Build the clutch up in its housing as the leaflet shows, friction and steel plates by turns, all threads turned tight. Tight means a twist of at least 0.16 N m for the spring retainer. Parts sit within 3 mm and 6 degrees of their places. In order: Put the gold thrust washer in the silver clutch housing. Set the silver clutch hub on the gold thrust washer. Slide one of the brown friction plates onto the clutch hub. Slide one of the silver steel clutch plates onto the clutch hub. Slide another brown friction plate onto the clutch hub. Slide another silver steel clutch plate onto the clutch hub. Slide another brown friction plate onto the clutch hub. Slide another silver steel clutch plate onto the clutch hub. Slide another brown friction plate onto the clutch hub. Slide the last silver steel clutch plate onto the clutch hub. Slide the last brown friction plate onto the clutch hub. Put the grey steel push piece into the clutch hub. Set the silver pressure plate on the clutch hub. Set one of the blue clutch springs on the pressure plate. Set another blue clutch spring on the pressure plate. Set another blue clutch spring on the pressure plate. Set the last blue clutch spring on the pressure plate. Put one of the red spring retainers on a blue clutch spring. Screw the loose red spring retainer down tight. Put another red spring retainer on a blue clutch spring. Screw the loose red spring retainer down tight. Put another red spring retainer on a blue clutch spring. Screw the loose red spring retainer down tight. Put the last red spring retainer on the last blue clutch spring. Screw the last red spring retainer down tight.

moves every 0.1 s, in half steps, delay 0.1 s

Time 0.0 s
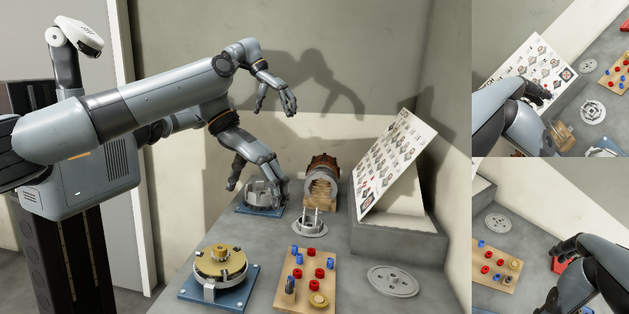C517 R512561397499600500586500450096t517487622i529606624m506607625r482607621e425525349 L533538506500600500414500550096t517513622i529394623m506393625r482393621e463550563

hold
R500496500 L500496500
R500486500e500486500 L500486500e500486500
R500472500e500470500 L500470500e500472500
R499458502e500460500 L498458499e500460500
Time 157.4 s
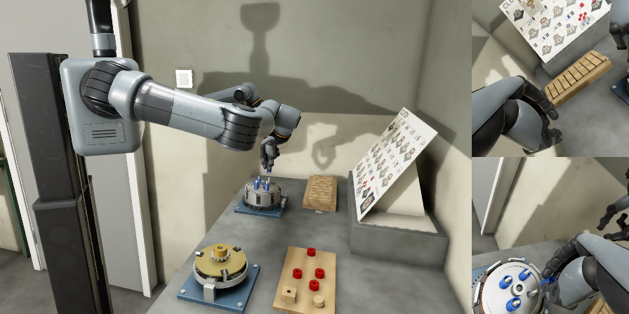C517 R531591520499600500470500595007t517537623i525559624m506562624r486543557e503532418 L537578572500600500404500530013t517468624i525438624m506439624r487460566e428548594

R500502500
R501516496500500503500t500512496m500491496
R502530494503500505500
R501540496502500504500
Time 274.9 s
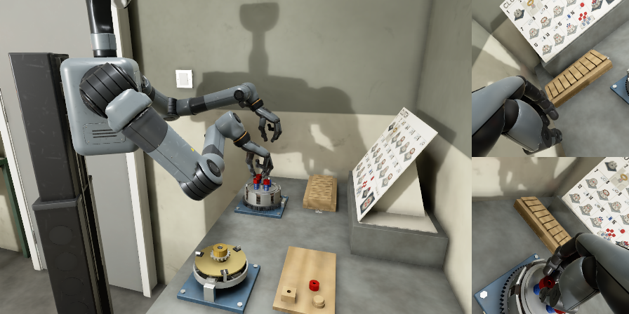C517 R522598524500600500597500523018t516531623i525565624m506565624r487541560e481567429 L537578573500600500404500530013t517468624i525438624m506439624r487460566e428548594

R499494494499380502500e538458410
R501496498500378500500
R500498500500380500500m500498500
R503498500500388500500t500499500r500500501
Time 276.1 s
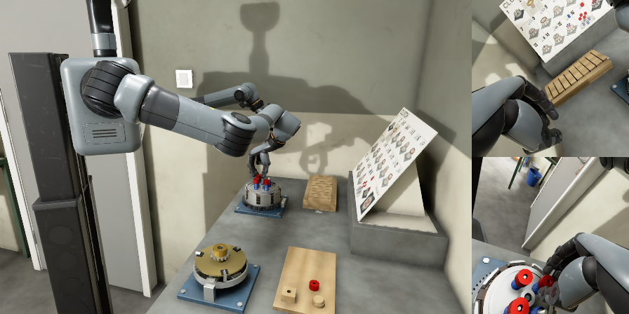C517 R523599523500600500420499559019t517530624i525565625m506565625r487540566e501540434 L537578573500600500404500530013t517468624i525438624m506439624r487460566e428548594

Rt501515495i499493498m500493497
R498498499t501513496m500495498r500500497
R497498500498532499500r500500497
R497500500498580499500t502507498i500496499m500497499r500500497
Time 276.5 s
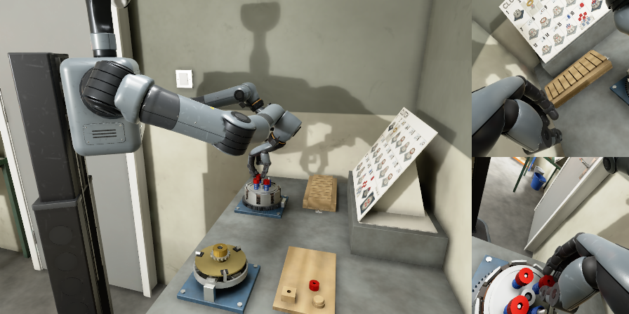C517 R523599523500600499424500565014t516533623i525564624m506562623r487540563e500540433 L537578573500600500404500530013t517468624i525438624m506439624r487460566e428548594

R496498499501604498500r500500497
R497498498501604498500t502509498i500496499r500500497
R497500500502602501500t502512497i500495499m500496499
R496500502502600501500i499494498m500495498r500501498
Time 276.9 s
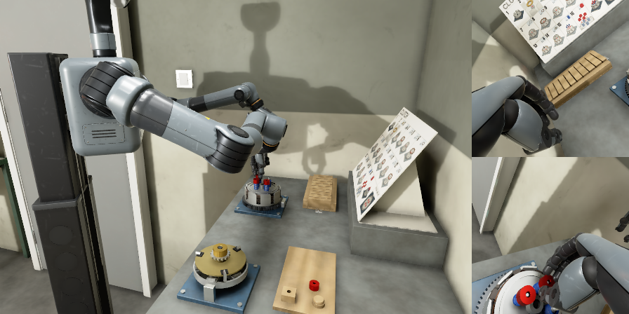C517 R522599522500600499482501598014t517533623i525564624m506563624r487540559e498544418 L537578572500600500405500530013t517468624i525438624m506439624r487460566e428548594

R496500502501600498500e462556477
R496500502501606498500t502513496i499492498m500494498r500501499
R498498503501616498500r500501499
R499498504500620497500r500501499
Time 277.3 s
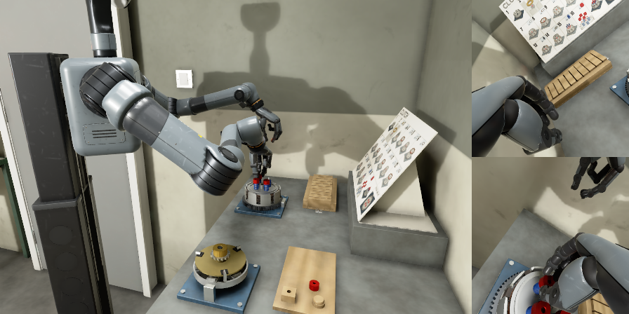C517 R522599523499600500556501583014t517533623i525564624m506563624r487541558e491555413 L537578572500600500405500530013t517468624i525438624m506439624r487460566e428548594

R499500504498622499500t502511497i499494498r500501499
R500498503498620499500t501505499i500498499m500498499e465536602
R500498503498614499500t500500499i500501500m500501500r500499501
R500496500497542498500t500499500i500501500m500502500
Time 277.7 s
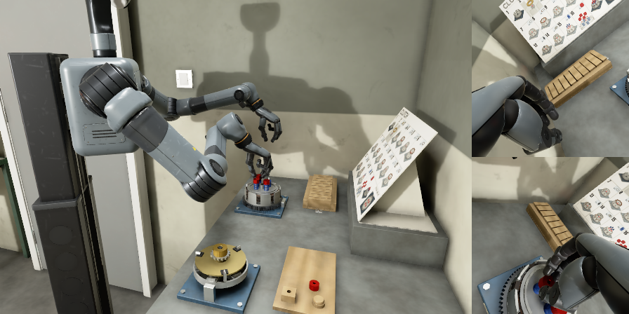C517 R522599523499600502600501499016t516532623i525564624m506563624r487542557e480568435 L537578572500600500404500530013t517468624i525438624m506439624r487460566e428548594

R498492499497446498500i500502500m500502500e520486452
R499492494497394500500e538470405
R498492493499380502500i500501500e539460406
R501496496500378500500t500498500i500499500r500500501e539450419
